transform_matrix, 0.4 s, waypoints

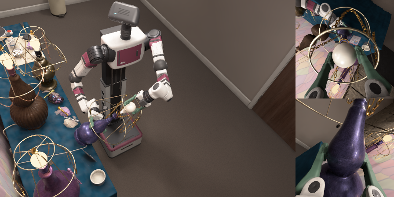R 398 -368 172, 95 -27 14, -29 -68 67, 87. L 471 -197 372, -29 -61 -73, 64 44 -62, 56. Camera 1119 -651 1460, -47 41 -78, 53 84 12
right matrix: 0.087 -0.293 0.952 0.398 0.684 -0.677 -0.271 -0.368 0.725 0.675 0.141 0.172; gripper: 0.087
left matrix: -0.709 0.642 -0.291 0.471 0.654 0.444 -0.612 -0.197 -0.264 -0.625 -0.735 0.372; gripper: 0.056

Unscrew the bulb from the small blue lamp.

right matrix: 0.087 -0.291 0.953 0.396 0.688 -0.674 -0.268 -0.366 0.720 0.679 0.141 0.176; gripper: 0.078
left matrix: -0.729 0.622 -0.285 0.499 0.616 0.417 -0.668 -0.137 -0.297 -0.663 -0.688 0.425; gripper: 0.050
